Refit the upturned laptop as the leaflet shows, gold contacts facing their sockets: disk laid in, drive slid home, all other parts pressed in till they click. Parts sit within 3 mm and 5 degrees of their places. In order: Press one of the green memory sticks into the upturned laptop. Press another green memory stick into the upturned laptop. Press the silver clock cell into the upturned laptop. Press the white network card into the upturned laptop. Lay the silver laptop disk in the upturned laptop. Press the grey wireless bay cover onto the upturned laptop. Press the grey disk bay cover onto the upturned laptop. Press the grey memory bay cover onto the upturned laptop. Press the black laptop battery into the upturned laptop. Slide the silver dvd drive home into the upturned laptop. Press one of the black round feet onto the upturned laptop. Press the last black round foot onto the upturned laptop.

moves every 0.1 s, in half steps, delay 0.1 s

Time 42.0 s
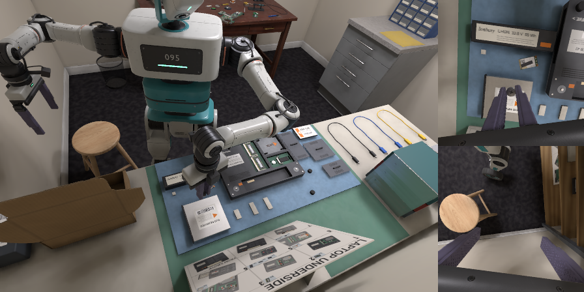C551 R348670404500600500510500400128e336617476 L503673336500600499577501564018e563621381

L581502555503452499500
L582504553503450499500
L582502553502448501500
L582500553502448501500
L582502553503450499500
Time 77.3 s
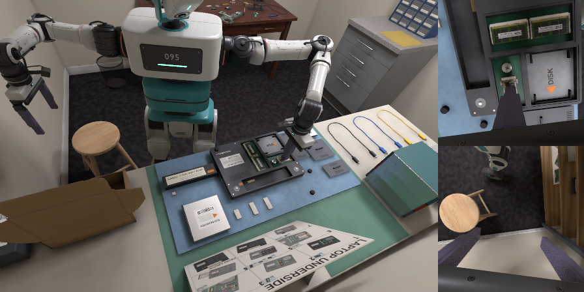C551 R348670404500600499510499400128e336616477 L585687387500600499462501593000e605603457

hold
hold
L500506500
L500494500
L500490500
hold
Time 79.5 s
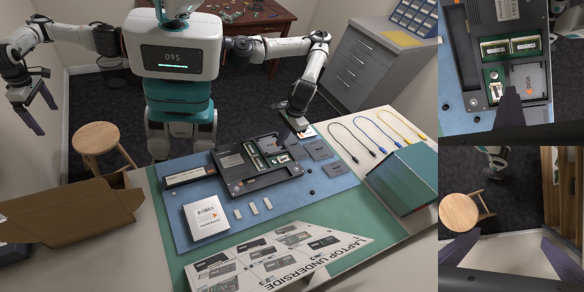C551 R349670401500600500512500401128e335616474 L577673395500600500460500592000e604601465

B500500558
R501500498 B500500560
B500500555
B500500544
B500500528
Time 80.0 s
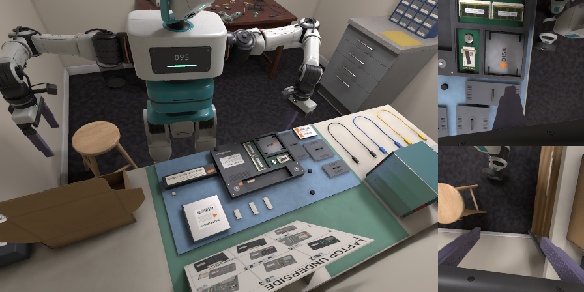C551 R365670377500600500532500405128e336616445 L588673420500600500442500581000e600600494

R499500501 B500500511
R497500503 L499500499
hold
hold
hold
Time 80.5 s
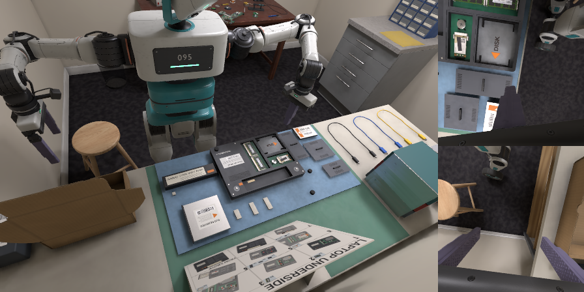C551 R369670372500600500537500407128e337616439 L590673426500600500438500578000e599600501

R517500495 L513502502500502500540
R540500487 L528504504500506500540
R567500478 L551508507500514500540
R587500473 L570510511500524500540
R597500469 L582512511500530500540
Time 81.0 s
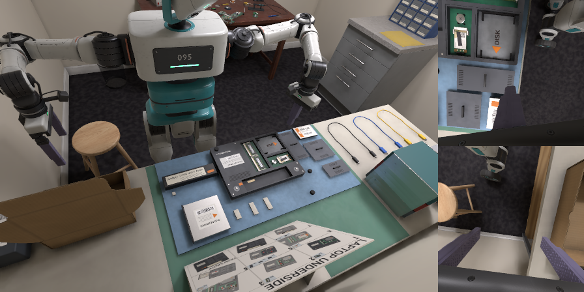C551 R378670370500600500537500407128e336614431 L596674427500600500442500582000e598600502

R602500468 L583514513500532500540
R602500468 L576520511501526499540
R599500468 L563524509500520497540
R594500469 L541524506499512499536
R587500473e550474413 L520520504
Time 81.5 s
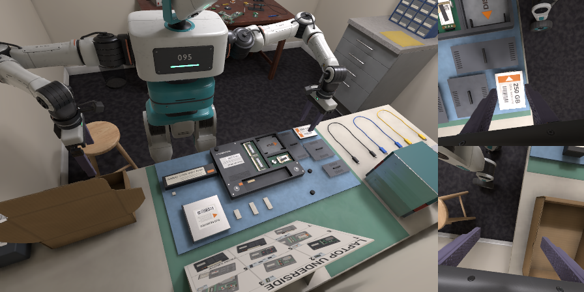C551 R405670361499600500537500407128e342607401 L617679430499600500465500594069e598599502

R564500481e542480436 L507512502
R540498487
R519500494
hold
hold
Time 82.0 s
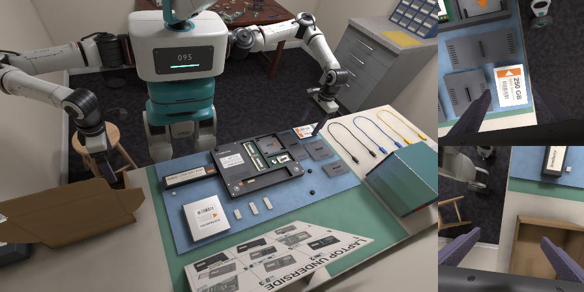C551 R421670357500600500537500407128e352603386 L620682431500600500467500594084e598599501

R500500500500500500500
hold
L500502500
L500510500
L500522500
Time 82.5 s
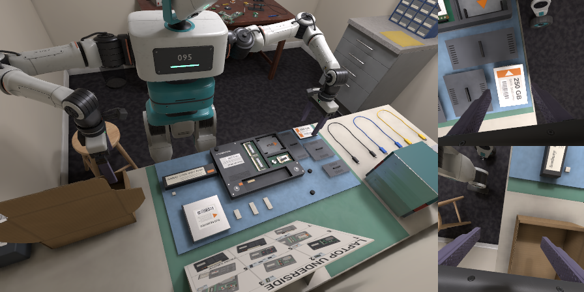C551 R421670356500600500537500407128e352603386 L620682431500600500466500594084e598599501

L499530499
L499532499
L500526500501500499500
L500516500
L500508500
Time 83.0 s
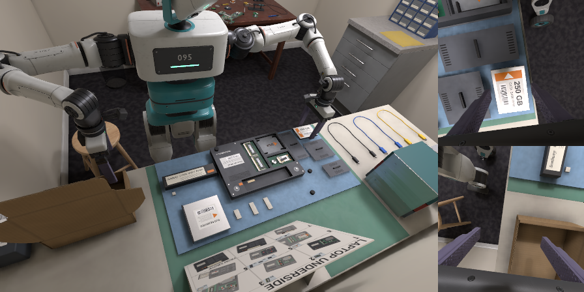C551 R421670356500600500537500407128e352603386 L620690431500600500466500594084e599600499

L500504500
hold
hold
L500500500500500500480
hold
hold
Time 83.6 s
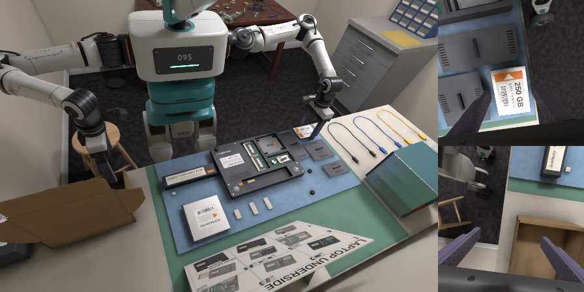C551 R421670356500600500537500407128e352603386 L620691431500600500466500594084e599600499

hold
hold
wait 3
L500482500
L497462500500498500500
L481446491500482500500
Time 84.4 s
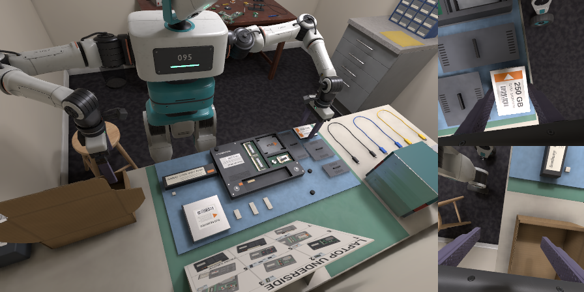C551 R421670356500600500537500407128e352603386 L620689431500600500466500594069e599600499

L464440482500462500500e498506507
L456454476500440500500
L453474473499424501500
L454488474499416501500
L458492479500412500500
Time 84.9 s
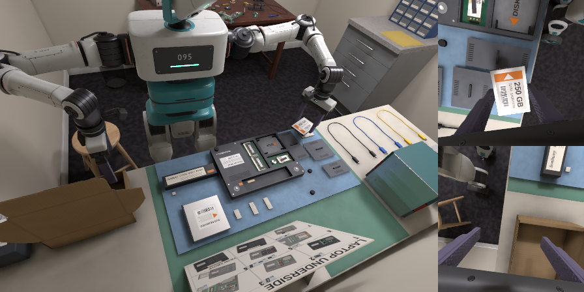C551 R421670356500600500537500407128e352603386 L610677426501600500429500571069e599601500

L461494479500412500500
L462496480499412501500
L464498482499412501500
L464498482499414501500
L465498480499414501500
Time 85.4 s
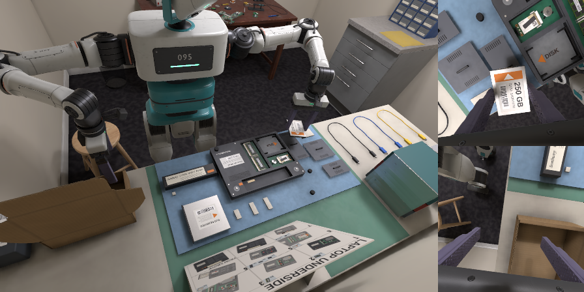C551 R421670356500600500537500407128e352603386 L600675420501600500400501494069e601603495

L465500480501412501500
L464500482501412501500
L464500482500412500500
L464502482500412500500
L461502479500412500500
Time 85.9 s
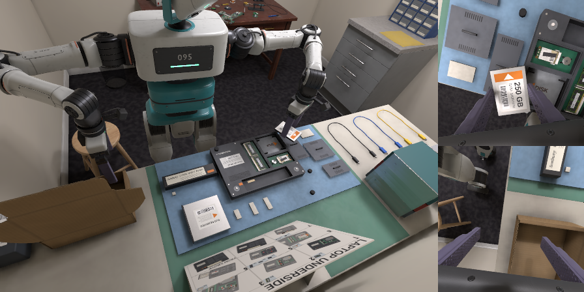C551 R421670356500600500537500407128e352603386 L590675415500600500438500421069e604606488

L458504479500414500500
L457506477500414500500
L454510474499420501500
L453514476499430501500
L465520483500454500500e504514466
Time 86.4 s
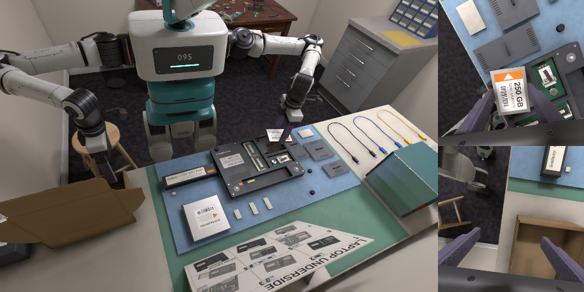C551 R421670356500600500537500407128e352603386 L578677408500600500515500401069e606612478

L479522489500480500500
L489512494
L496504498500498500500
L500500500
hold
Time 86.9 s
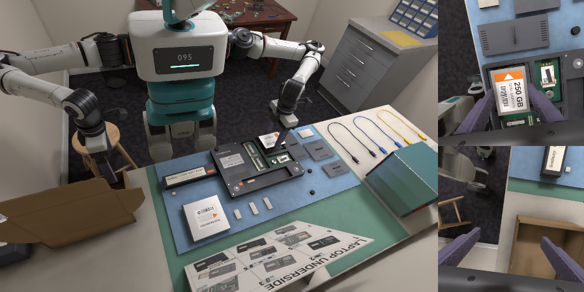C551 R421670356500600500537500407128e352603386 L572681405500600500537500407069e607614472

L501502501
L500506500
L500512500
L500514500
L500514500500498500500
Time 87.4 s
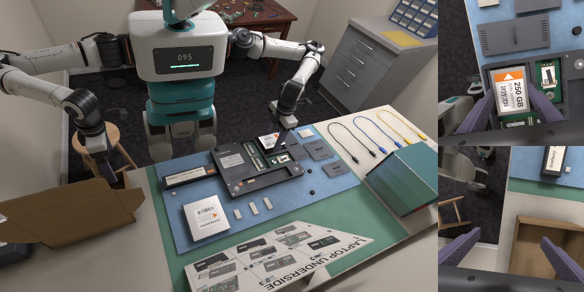C551 R421670356500600500537500407128e352603386 L572683405500600500537500407069e606615472

L500512500
L500512500
L500514500
L500514500500500500510
L500508500500500500503
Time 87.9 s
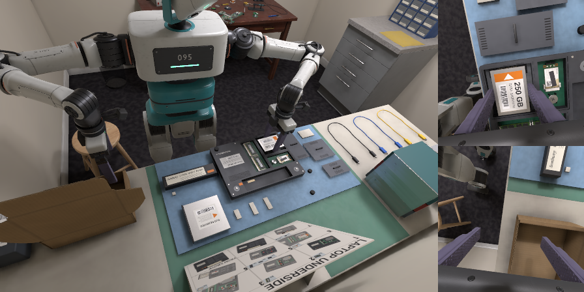C551 R421670356500600500537500407128e352603386 L572687405500600500537500407069e606616472

hold
L500502500
hold
L500500500
hold
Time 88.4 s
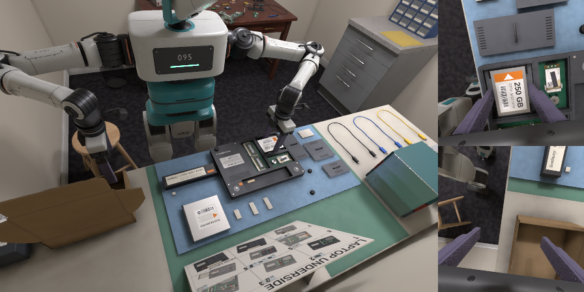C551 R421670356500600500537500407128e352603386 L572688405500600500537500407072e606616472

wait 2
L500480500
L504462499500504500500
L529452490500520500500
L553452481501538501460
L566466477501560501460
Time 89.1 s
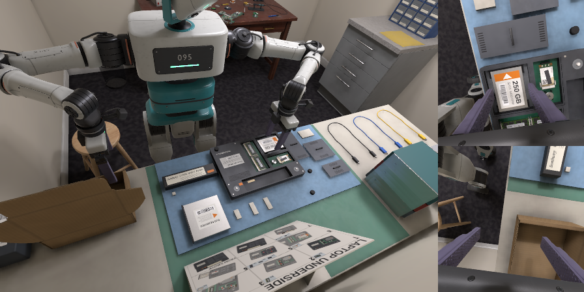C551 R421670356500600500537500407128e352603386 L577679404500600500527500404072e607614473

L567482475500576500460
L566492477499584499500
L562496478499586499462
L557498479500588497500
L556498478499590499500
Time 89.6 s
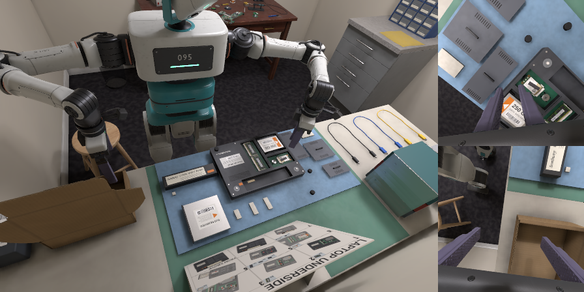C551 R421670356500600500537500407128e352603386 L593675398499600500462500408032e607614472

L554500479499590499500
L554500482499588499500
L552500482499588499500e500498486
L552500482499590499500e501496483
L553500481499590499500
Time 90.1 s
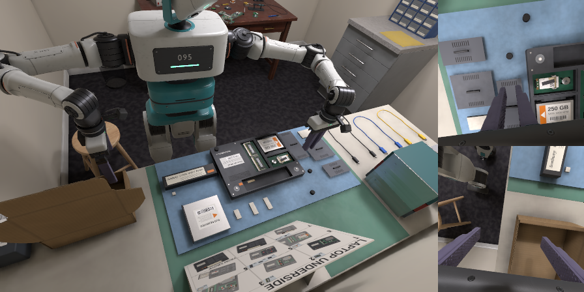C551 R421670356500600500537500407128e352603386 L608675393499600500405499468020e607615467

L554500479499590499500
L556500481499588499500
L557502479500588500500
L562504478500588497500
L563508477499586499500
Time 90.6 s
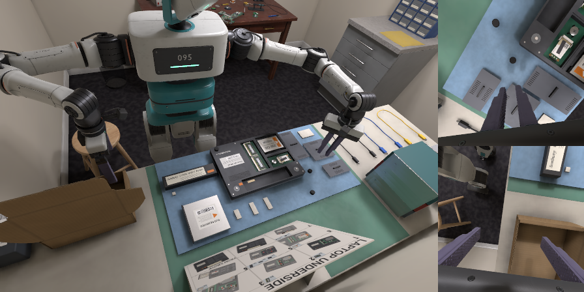C551 R421670356500600500537500407128e352603386 L624675387499600500414499551020e606616460

L567514475499576499500
L566520477500564497500
L547524483500540497500
L526526490499516499500
L513516496
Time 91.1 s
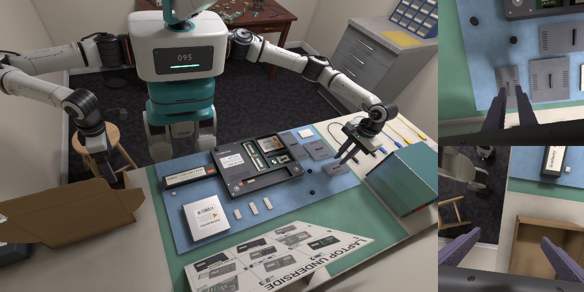C551 R421670356500600500537500407128e352603386 L640680382499600500461499592020e604617447

L504506499500502497500
hold
hold
L503510500500498500500
L504522502
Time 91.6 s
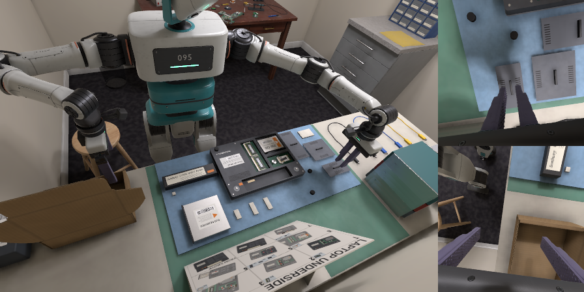C551 R421670356500600500537500407128e352603386 L642682381500600500464500593020e603618445

L504532502
L503534500
L500526500
L500518500
L500508500
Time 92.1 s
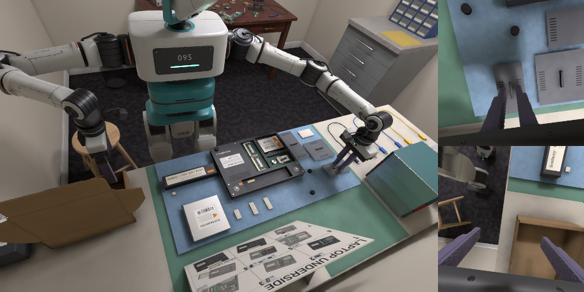C551 R421670356500600500537500407128e352603386 L643689381500600500463500593020e603620445

hold
L500500500500500500480
L500500500
hold
hold
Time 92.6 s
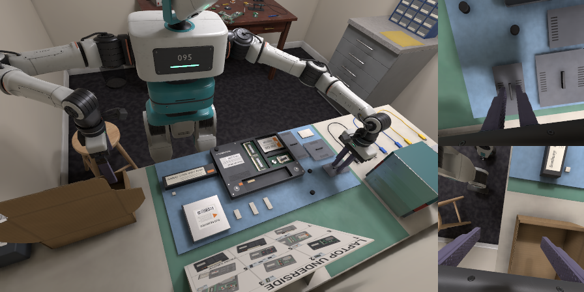C551 R421670356500600500537500407128e352603386 L643691381500600500463500593009e603621445

hold
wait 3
L500482500
L497462500
L477444502
L452438504
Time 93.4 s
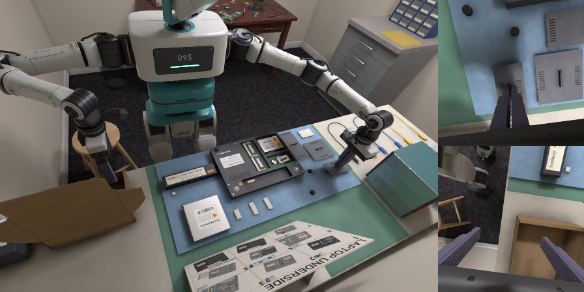C551 R421670356500600500537500407128e352603386 L642685381500600500463500593004e604618447

L429448506
L411468507
L401486508
L398494508
L398498508
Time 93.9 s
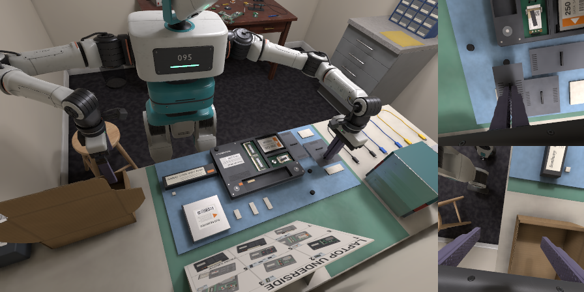C551 R421670356500600500537500407128e352603386 L619675383501600500463501593004e606617457

L398502505
L398504505
L399508506e500500500
L405516507
L418522506
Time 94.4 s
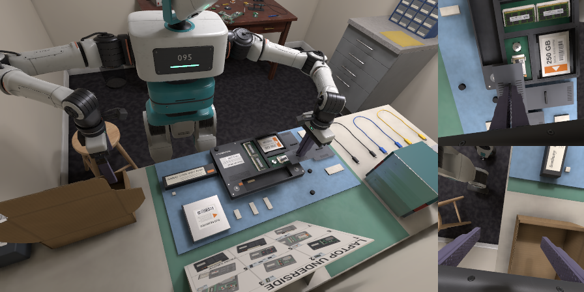C551 R421670356500600500537500407128e352603386 L594675384501600500463500593004e606617458

L443526504
L470524500
L489516500
hold
hold
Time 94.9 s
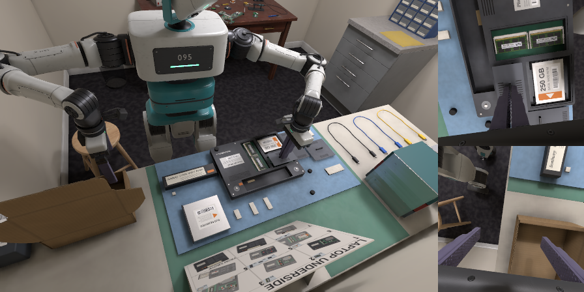C551 R421670356500600500537500407128e352603386 L581681385500600500463500593004e605619455

hold
L501504501
L500510503
L499514501
L500512500
L501512499
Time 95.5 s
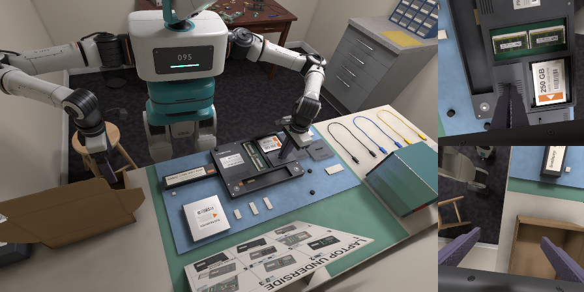C551 R421670356500600500537500407128e352603386 L581683385500600500463500593004e605620456

L500512500
L500512500
L500516500
L500520500
L500526500
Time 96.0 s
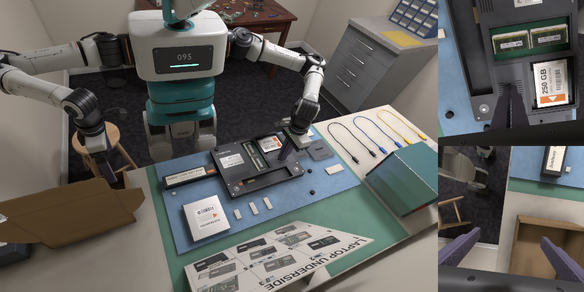C551 R421669357500600500537500407128e352603386 L581685385500600500463500593004e605620456

L500526500500500500500
hold
L500512500
L500502500501500501512
L500500500
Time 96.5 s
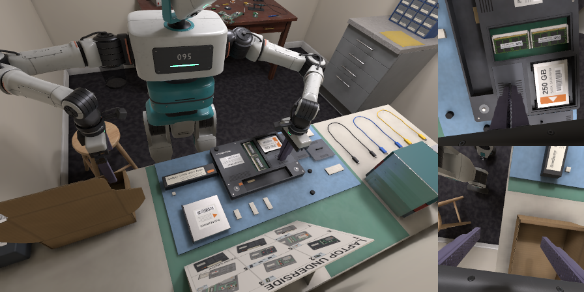C551 R421670357500600500537500407128e352603386 L581685385500600500463500593004e605621456

hold
hold
hold
hold
L504484502
L511468506
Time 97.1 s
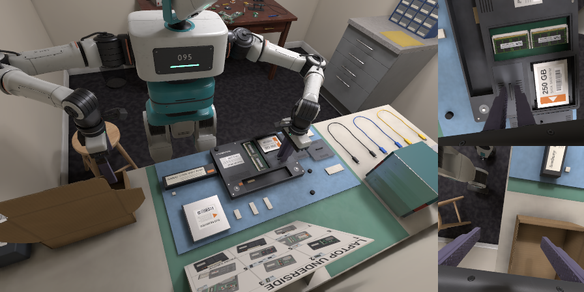C551 R421670356500600500537500407128e352603386 L581685385500600500463500593016e605621456

L538464517
L566468526500500500504
L582478533
L588488536
L589496537
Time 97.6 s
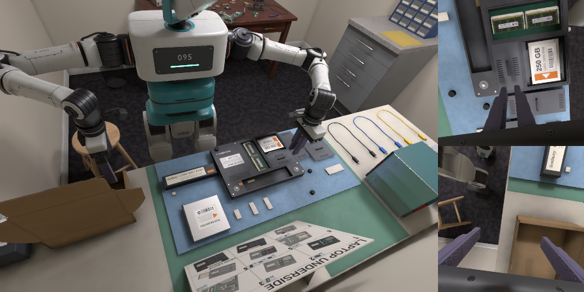C551 R421670356500600500537500407128e352603386 L594677390500600500463500593016e607616464

L589498537
L589502537
L589508537
L584514534
L573518528
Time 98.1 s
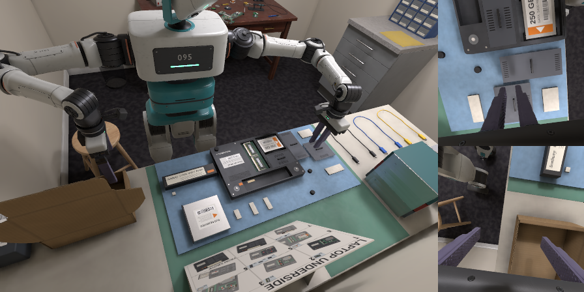C551 R421670356500600500537500407128e352603386 L619677401499600500463500593020e606612475

L549522520
L527522511
L510512505
hold
L500500500
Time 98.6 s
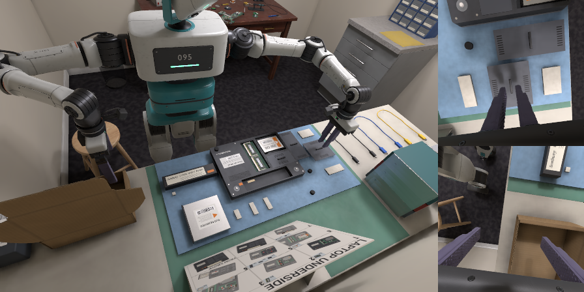C551 R421670356500600500537500407128e352603386 L630682406499600500463500593020e606612477

hold
L500502500
L500512500
L500524500
L500532500
L500534500
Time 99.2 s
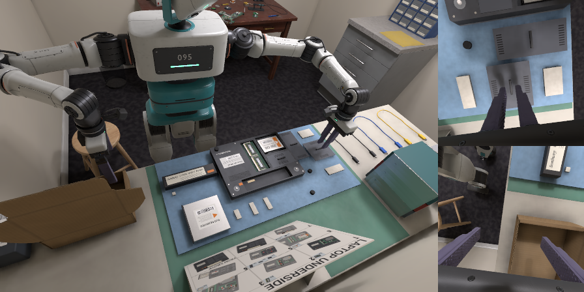C551 R421670356500600500537500407128e352603386 L630684406500600500463500593020e606613477

L500526500
L500516500
L500510500
hold
hold
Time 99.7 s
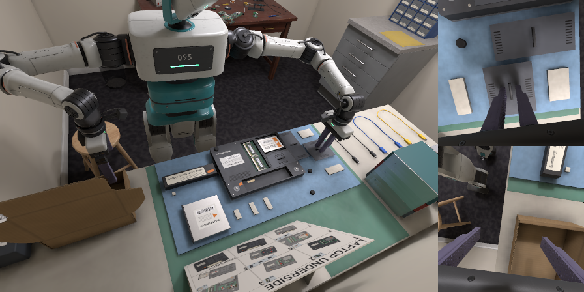C551 R421670356500600500537500407128e352603386 L630691406500600500463500593020e606614476

L500500500500500500480
hold
hold
hold
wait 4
L500484500
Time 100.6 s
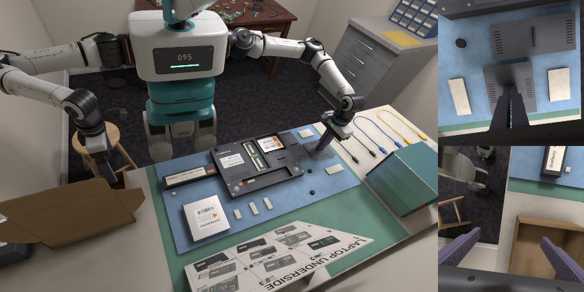C551 R421670356500600500537500407128e352603386 L630691406500600500463500593004e606614476

L496466498
L480446499
L459438500
L435450501
L416468501
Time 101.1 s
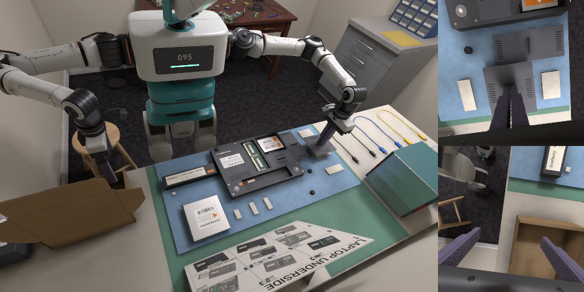C551 R421670356500600500537500407128e352603386 L626680406500600500463501593004e606611478

L408482501
L404492499
L402498501
L404500499
L404504499
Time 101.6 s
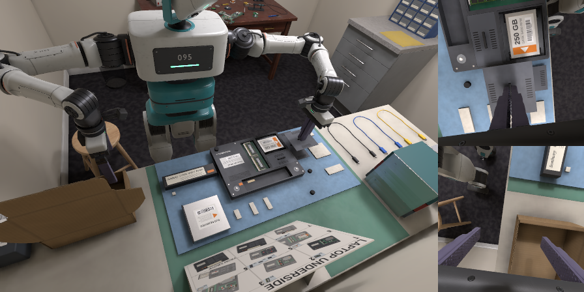C551 R421670356500600500537500407128e352603386 L601675406501600500463500593004e606610481

L405508501
L414514501e504510472
L425520499e504508472
L449524498
L473522500
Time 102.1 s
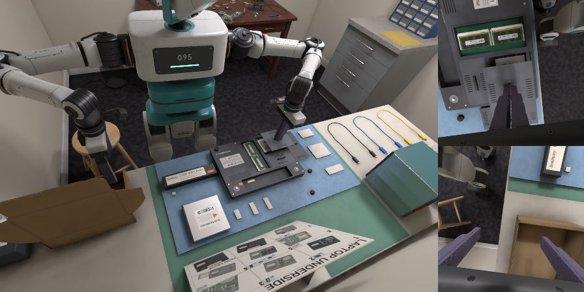C551 R421670356500600500537500407128e352603386 L576678405500600500463500593004e606613474

L490514501
hold
hold
hold
L500506500
L500512500
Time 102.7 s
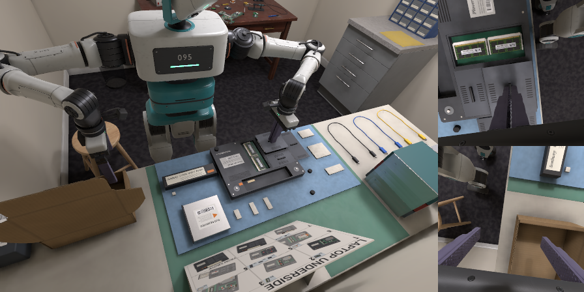C551 R421670356500600500537500407128e352603386 L573681405500600500463500593004e607614473

L500514500
L500512500
L500512500
L500512500
L500512500
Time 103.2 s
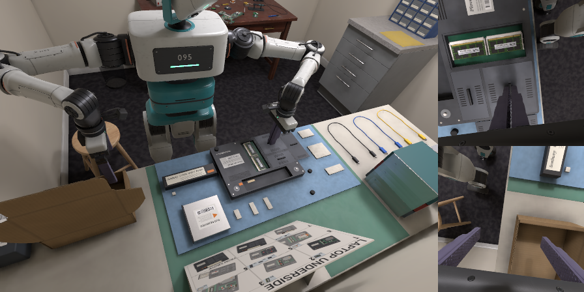C551 R421670356500600500537500407128e352603386 L573685405500600500463500593004e606615472

L500518500
L500522500
L500528500
hold
hold
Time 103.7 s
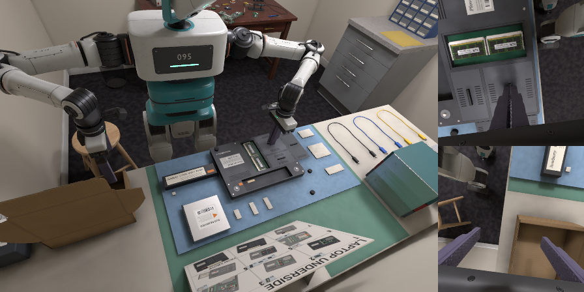C551 R421670357500600500537500407128e352603386 L573685405500600499463501593004e606615472

L500516500
L500504500501500501512
L500502500
L500502500500500500500
hold
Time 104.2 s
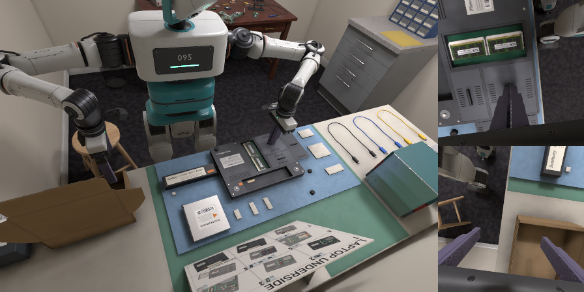C551 R421670356500600500537500407128e352603386 L573685405500600500463500593004e606615472

hold
hold
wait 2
L503484500
L510470502
L535466505
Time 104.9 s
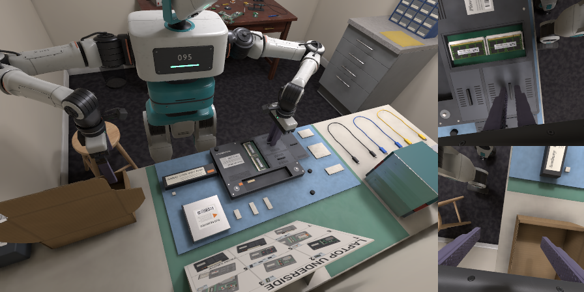C551 R421670356500600500537500407128e352603386 L573684405500600500463500593016e606614473

L563470509500500500504
L583482513
L590496512
L585506511
L573514511
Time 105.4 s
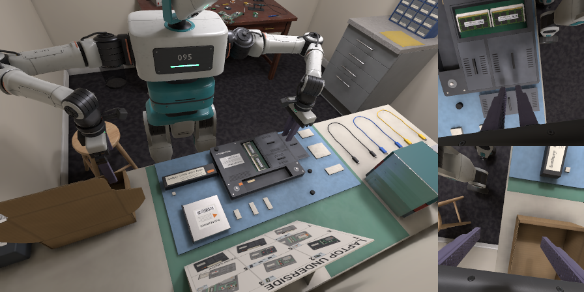C551 R421670357500600500537500407128e352603386 L590678408499600500463500593020e605610482

L551518507
L525520504
L508514500
hold
L500500500
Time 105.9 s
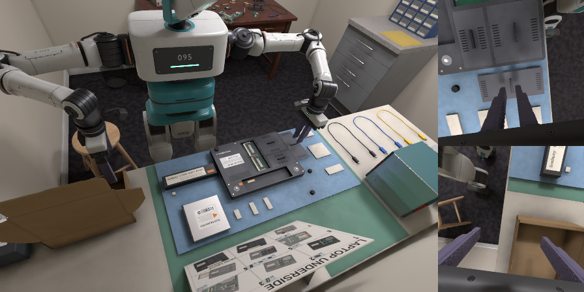C551 R421670356500600500537500407128e352603386 L602682410500600500463500593020e605608485

hold
L500502500
L499512501
L497522503
L497530503
L497534500
